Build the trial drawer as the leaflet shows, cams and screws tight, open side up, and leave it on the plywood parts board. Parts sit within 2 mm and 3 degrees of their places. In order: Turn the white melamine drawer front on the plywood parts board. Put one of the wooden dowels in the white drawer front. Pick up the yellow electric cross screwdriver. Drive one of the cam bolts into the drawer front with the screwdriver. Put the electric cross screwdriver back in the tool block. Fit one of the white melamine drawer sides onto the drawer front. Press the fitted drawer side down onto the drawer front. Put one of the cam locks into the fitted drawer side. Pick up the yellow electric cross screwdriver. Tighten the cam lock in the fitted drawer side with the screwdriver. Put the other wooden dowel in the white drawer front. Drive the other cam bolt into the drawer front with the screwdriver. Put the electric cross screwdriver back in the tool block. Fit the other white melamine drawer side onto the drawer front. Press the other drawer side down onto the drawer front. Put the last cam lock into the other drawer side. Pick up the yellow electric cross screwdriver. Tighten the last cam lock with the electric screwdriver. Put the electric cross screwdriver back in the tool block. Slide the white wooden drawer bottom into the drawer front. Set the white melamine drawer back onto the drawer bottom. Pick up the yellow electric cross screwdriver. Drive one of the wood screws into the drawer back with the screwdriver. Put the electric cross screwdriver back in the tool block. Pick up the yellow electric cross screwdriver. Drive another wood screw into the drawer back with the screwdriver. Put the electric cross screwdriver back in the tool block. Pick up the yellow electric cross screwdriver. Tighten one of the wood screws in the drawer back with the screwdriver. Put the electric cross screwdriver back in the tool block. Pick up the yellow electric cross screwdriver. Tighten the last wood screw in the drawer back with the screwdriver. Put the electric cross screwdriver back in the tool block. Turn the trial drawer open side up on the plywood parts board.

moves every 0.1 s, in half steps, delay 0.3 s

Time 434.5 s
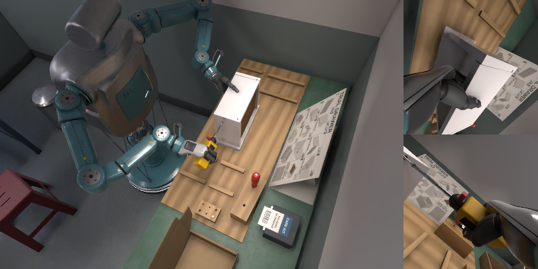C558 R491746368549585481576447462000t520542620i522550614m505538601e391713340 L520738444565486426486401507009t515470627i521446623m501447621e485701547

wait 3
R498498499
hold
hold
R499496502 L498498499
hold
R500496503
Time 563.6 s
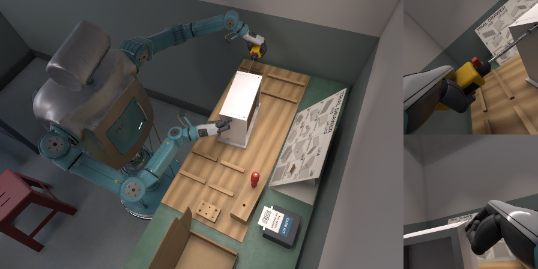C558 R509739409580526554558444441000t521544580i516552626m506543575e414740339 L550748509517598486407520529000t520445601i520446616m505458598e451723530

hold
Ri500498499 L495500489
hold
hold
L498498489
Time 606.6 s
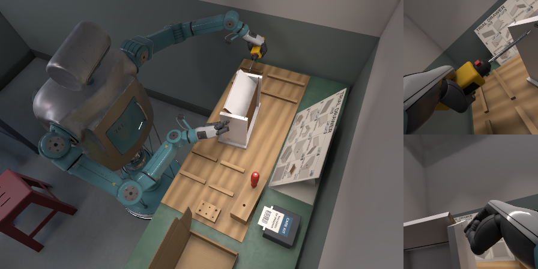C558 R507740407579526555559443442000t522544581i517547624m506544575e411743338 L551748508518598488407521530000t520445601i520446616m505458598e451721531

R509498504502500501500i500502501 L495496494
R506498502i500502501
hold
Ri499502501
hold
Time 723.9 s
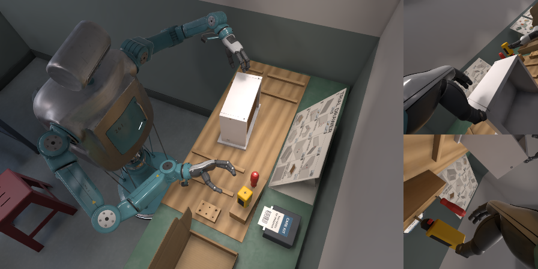C558 R501741346577502437563482576066t515506624i521587625m504587625e398728308 L523723467520589460447544572071t515495624i521410625m504410625e446725531

R459416510517442507500 L482478374504526471500e559478469
R475422497512442511500 L472480374512516469500e561490455
R485428490510442514500 L459484375523504467500e567500437
R487432488508444516500 L450486378532490466500e577514410
R487432488508444513500 L445486377535482461500e588524366
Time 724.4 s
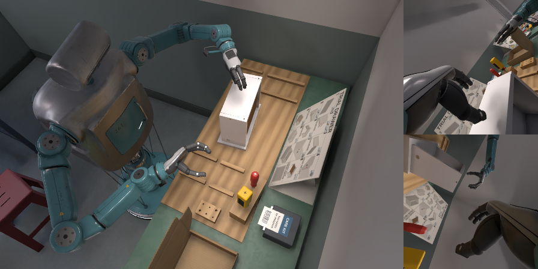C558 R486717354598513483520466592066t515506624i521587625m504587625e379712292 L521718437527584454479552583069t515496624i521411625m504411625e459718526

R490430490509444511500 L445484374536478460500
R493434490509446511500 L443486373538478461500
R493442493506454512500 L442488375538478461500
R495466497504472508500 L448504377533486457500
R497488500 L460526380525498454500
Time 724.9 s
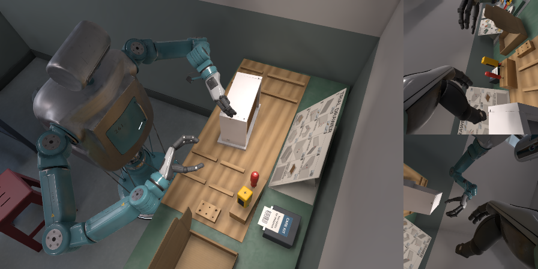C558 R481699353591523534477459589066t515506624i521587625m504587625e379710292 L509715405556581483485530594070t515496624i521411625m504411625e481721497

L479554389517516453500
L493576399508530451500
L503590406504538454500
L506594409503542455500e485536504
L509596408503542455500e483532500
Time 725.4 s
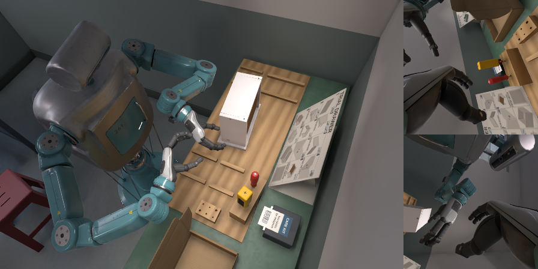C558 R480691353580527554461455580066t515506624i521587625m504587625e387707294 L499718374584553506486511598070t515496624i521411625m504411625e486718455

L510594411501542457500e478536489
L509586423502538462500e478534482
L510572438503532468500e480528480
L506546465501520481500
L503520490502508494500
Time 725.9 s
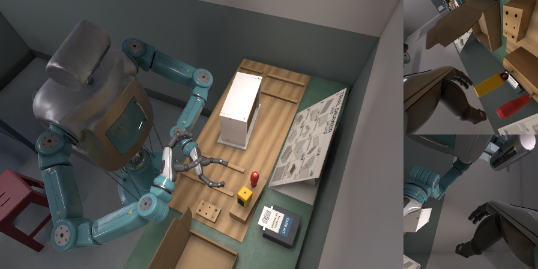C558 R480691353580527554461455580066t515506624i521587625m504587625e387707294 L501739348596514475524507597070t515496624i521411625m504411625e480728452

hold
R500500500
hold
hold
L502502501
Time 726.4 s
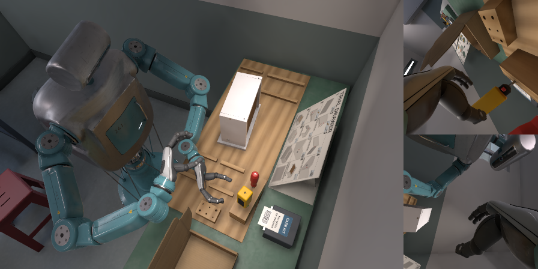C558 R480691353580527554461455580066t515506624i521587625m504587625e387707294 L502748339592500461539500592070t515496624i521411625m504411625e477732449

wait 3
L533500489500506500500
L565498475500510500500
L579498468500510500500
L573500466e494488467
L568498467500504500500e489490457
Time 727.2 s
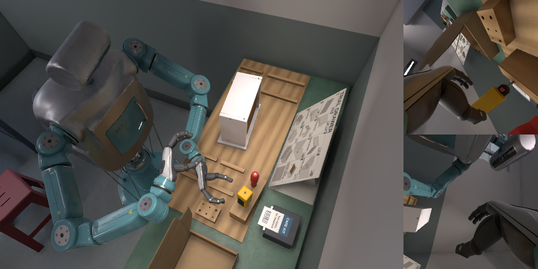C558 R480691353580527554461455580066t515506624i521587625m504587625e387707294 L504749338592500460540500592070t515496624i521411625m504411625e478731449

L559498469e483494456
L547502475
L536502481
L520502490
hold
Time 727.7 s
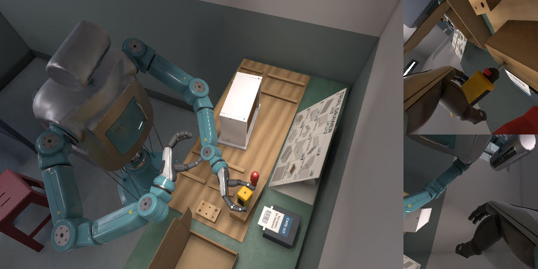C558 R480691353580527554461455580066t515506624i521587625m504587625e387707294 L524748329589500455545500589070t515496624i521411625m504411625e475728440

L503500500
hold
L500498500
hold
hold
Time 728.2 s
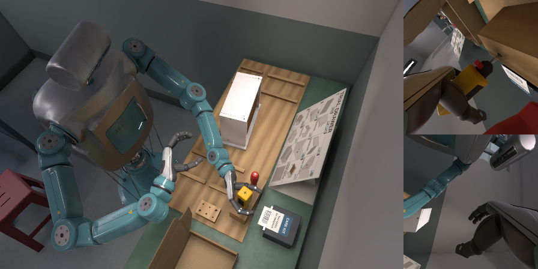C558 R480691353580527554461455580066t515506624i521587625m504587625e387707294 L529748327589500455545500589070t515496624i521411625m504411625e473728435

hold
hold
hold
L498500499
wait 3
Lt502483500i500515500m500515500
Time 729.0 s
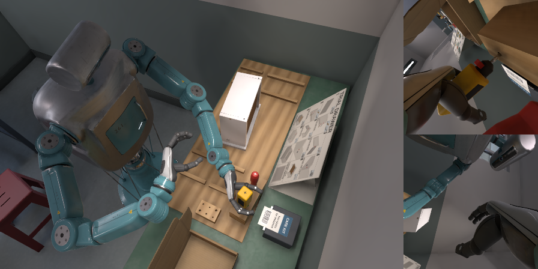C558 R480691353580527554461455580066t515506624i521587625m504587625e387707294 L528748326589500455545500589070t515496624i521411625m504411625e473728435

Lt503469501i502516502m499514503
Lt504462496i502525497m500524494
Lt506456485i501524495m500523492
Lt502491497i499524493m501523491
Lt501494500i498522490m501520488
Lt504476489i497522489m501518486
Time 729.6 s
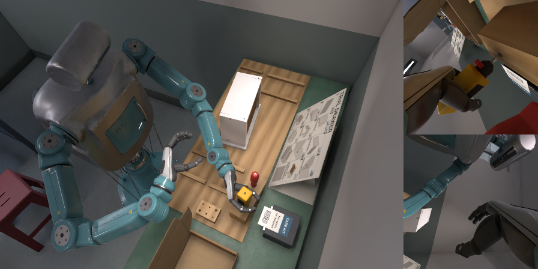C558 R480691353580527554461455580066t515506624i521587625m504587625e387707294 L529748327589500455545500589019t518465624i523432625m504431624e473728435

Lt506464479i497521488m500517485
Li498520488m501515484
Lt507467480i499519487m503513483
Lm504512483
Lm503512483
